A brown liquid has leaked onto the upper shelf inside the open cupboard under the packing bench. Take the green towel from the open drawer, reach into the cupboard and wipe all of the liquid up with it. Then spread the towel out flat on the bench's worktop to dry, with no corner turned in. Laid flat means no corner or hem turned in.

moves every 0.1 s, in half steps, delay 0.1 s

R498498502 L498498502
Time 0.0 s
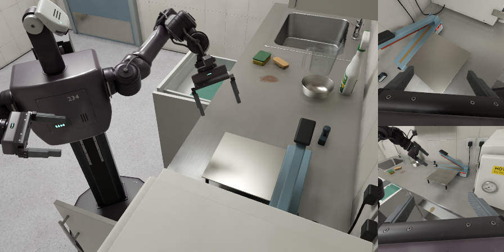C544 R412643391592533519519505402110e296674377 L520662435530577444405526485110e476637540

R498492502 L498492502
R498480502e500482500 L498478502e502480498
R498464502e500466502 L498464502e502464498
R495456503e500458502 L498456502e502456498
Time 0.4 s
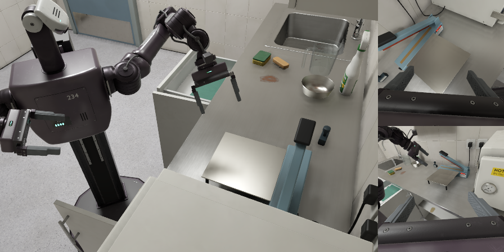C544 R412639391592533519519505402110e297672377 L520659435530577444405526485110e476635540

R497462503e498462502 L497460503e500458500
R498472502e498472502 L498470502e500468500
hold
hold
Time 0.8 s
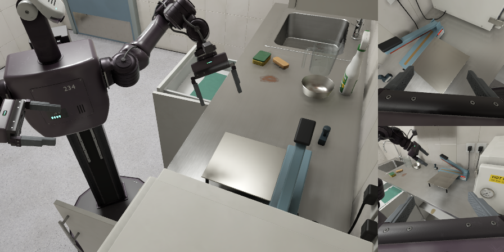C544 R412632391592533519518505402110e296663377 L520652435530577444405526485110e476626540

L498498502
hold
hold
L515506499500484498460
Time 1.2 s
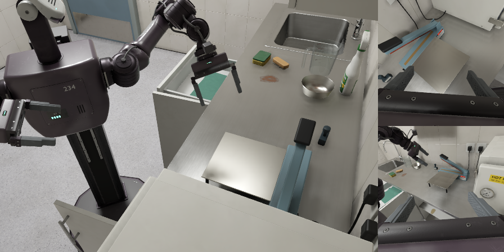C544 R412632391592534519518505402110e296663377 L520652435530577444405526485110e476626540

L532516495500470498460
L536522494500464500460
L535522498500464498460
L536522502499464496460
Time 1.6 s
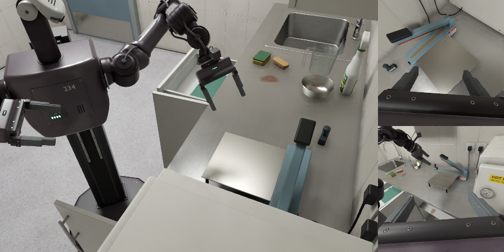C544 R412632391592533519518505402110e296663377 L527656434542577452410527464084e479623537

L536522506497464495463e509472477
L533524507497464495500e501460476
L533528509497464495500e506464473
L532530513495466493500e515480471
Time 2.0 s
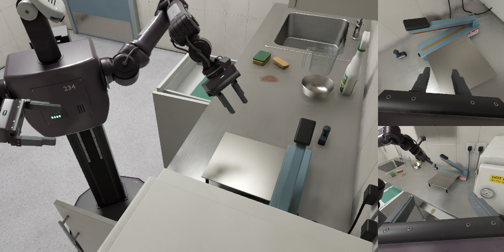C544 R412632391592533519519505402110e296663377 L536662435556575465425529441040e480617532

L531530517495466493500
L532532524494466492500
L531534527492466490500
L527536533492466488500
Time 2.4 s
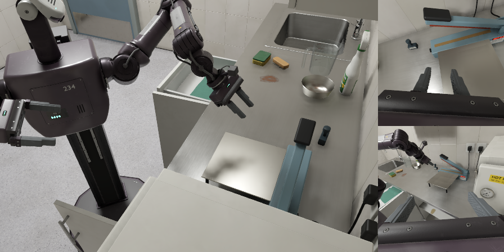C544 R412632391592534519518505402110e296663377 L544670440569569480447529420040e484613526

L524538538492466488500
L523540544491468486500
L520542550491470486500
L516542557489470483500
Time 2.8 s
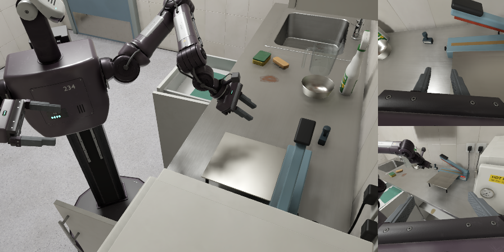C544 R412632391592534519518505402110e296663377 L550680449579561494472528408040e487613523

L514542565487470483500
L510546574488472481500
L504546581488472481500
L499544588488474481500
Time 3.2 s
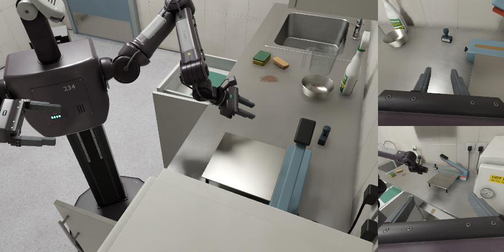C544 R412632391592534519519505402110e296663377 L552689462586551505493522403040e487612521

L495544593486474478500
L490542598486476478500
L486538599487478483500
L481532600489478485500
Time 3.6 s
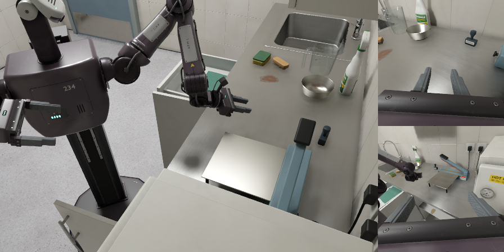C544 R412632391592534519519505402110e296663377 L551699483591538518514511402040e488611520

L477530601489480485500
L473528603488480489500
L470520604490480492500
L466516603489480493500
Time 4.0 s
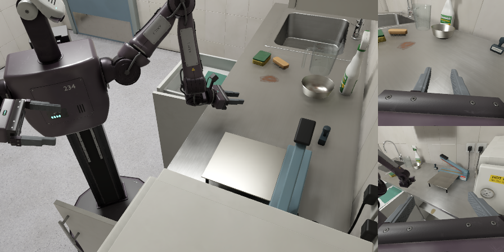C544 R412632391592534519519505402110e296663377 L546706505590532529530500405040e489607515

L463514602489482495500
L463510600488482499500
L463510598489480502500
L462510596491480504500
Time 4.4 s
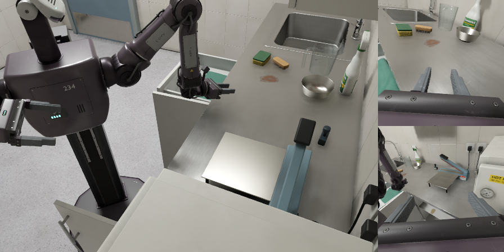C544 R412632391592534519518505402110e296663377 L539708527587532539543491410040e493603496

L459510599490480506500
L461508602488480506500
L463510602488478506500
L462514604490476508500
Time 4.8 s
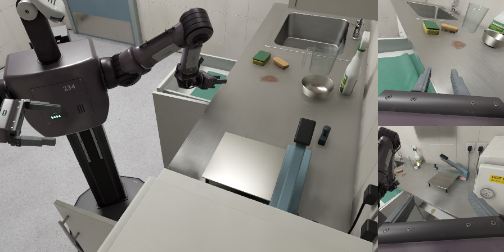C544 R412632391592534519518505402110e296663377 L531711549578538549557486419040e502612478

L464518607490474510500
L468520607489472512500
L470522604491472512500
L472524604491470512500
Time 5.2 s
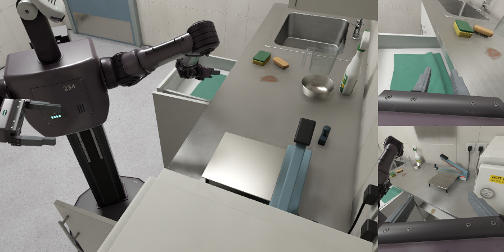C544 R412632391592534519519505402110e296663377 L524715572564548560573485433040e507622480

L477528603491470512500
L481534602491468512500
L483538601491466512500
L488540598493466513500
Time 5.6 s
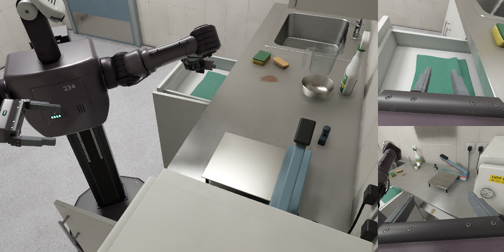C544 R412632391592533519519505402110e296663378 L520723595544558569588489453040e509630490

L493542595493466513500
L496544591493466511500
L499546586495466511500
L502546580496468509500
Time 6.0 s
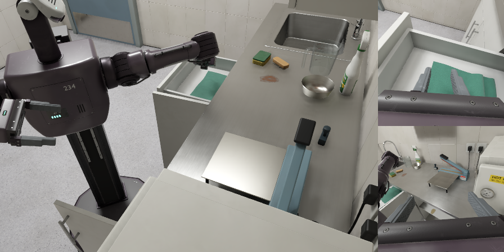C544 R412632391592533519519505402110e296663378 L518732616520565574597496478040e509642501

L505540569496472507500
L501524539497482503500
hold
L500498500
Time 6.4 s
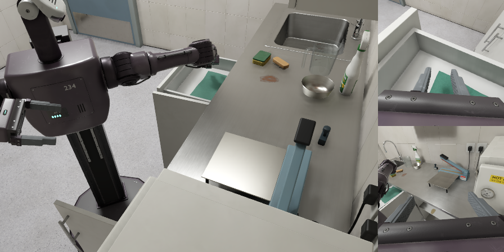C544 R412632391592534519519505402110e296663378 L519740627504567574600500495040e506655511

hold
hold
hold
hold
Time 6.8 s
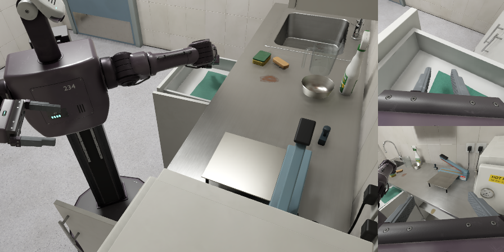C544 R412632391592533519518505402110e296663378 L519740627504567574600500495040e506655511

L496498501
L495498503
hold
hold
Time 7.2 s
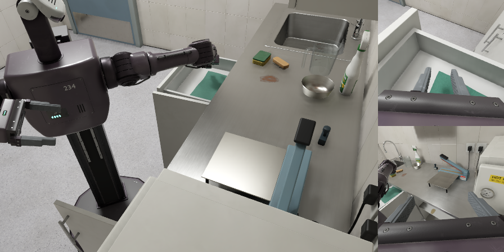C544 R412632391592533519519505402110e296663378 L519740627504567574600500495040e506655511

hold
L500524516500498500500
L502550529500494500500
L500554529500492500500
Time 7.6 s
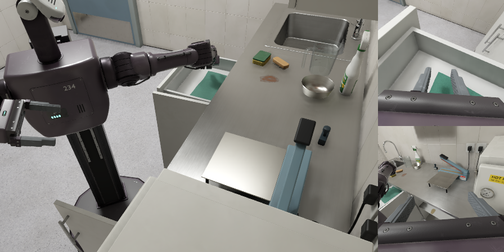C544 R412632391592533519519505402110e296663378 L519743630503567574600500496040e505657513

L501544523
L499534514500498500500
L499528506
L500524502
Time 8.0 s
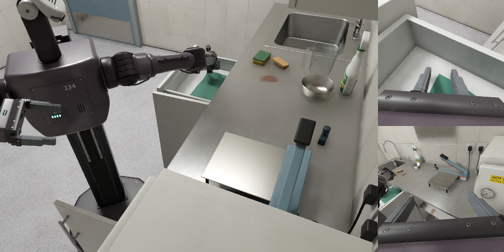C544 R412632391592534519519505402110e296663378 L520753634500567574600500499040e499667520

L498522500
hold
L498508500
hold
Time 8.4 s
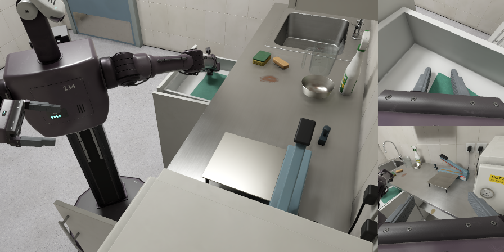C544 R411632391592533519518505402110e296663378 L520756634501566575600500499040e497670521

hold
L498506500498500500460
L498504500
hold
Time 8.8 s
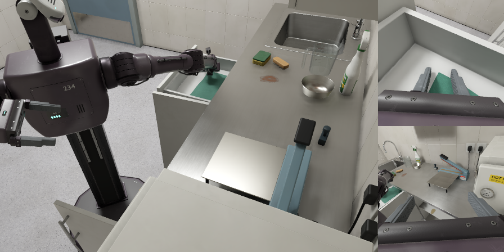C544 R412632391592533519518505402110e296663377 L520756634500566575600500499040e497670521

hold
hold
hold
hold
